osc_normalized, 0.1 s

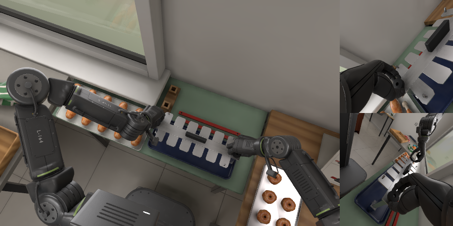R 435 -210 927, 0 -1 -100, -7 100 -1, 22, tips 12 23 104, 20 58 105, 5 56 105, -8 34 52, -17 33 47. L 432 105 927, -1 1 -100, -98 18 2, 21, tips 14 -22 104, 20 -56 105, 5 -57 105, -9 -34 51, -17 -33 46. Base. Camera 172 -75 1839, 32 15 -93, 39 -92 -2

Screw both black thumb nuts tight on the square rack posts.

[-0.005, 0.003, -0.002, 0.006, 0.003, -0.268, 0.84, 0.000, 0.000, 0.000, 0.000, 0.000, 0.000, 0.000, 0.000, 0.000, 0.001, -0.001, -0.010, 0.000, 0.000, 0.000, -0.003, 0.003, 0.001, 0.001, 0.004, -0.277, 0.84, 0.000, 0.000, 0.000, 0.000, 0.000, 0.000, 0.000, 0.000, 0.000, 0.000, 0.000, 0.000, 0.000, 0.000, 0.000, 0.000, 0.000, 0.000]
